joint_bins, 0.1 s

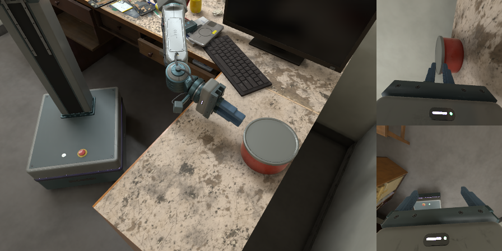R joints 46 0 66 0 -112 0, 725 -240 139, 0 0 -100, 0 -100 0, 110. L joints -17 46 95 -45 -48 10, 497 671 81, 70 70 -17, -12 -12 -99, 17. Torso joints 760. Camera 886 473 642, -57 9 -82, 15 99 1

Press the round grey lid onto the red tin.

128 128 128 128 128 128 255 130 141 131 170 123 109 0 128
